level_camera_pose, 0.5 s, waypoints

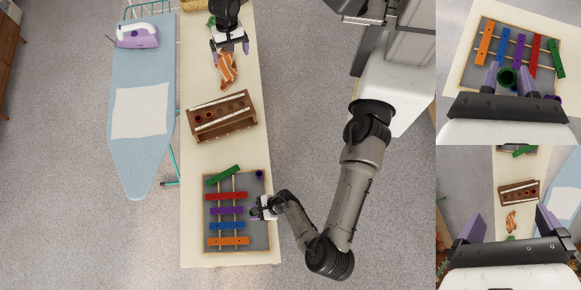R -110 883 685, -3 97 -26, -96 -10 -27, 94. L -83 1313 220, -78 62 -9, -12 0 99, 36. Base. Camera 1483, -16 92 37, 99 17 0
R472721421497597474404490473094 L479828305422562491488500599036 B500500500

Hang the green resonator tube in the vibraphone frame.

L465816352423561519524500597026
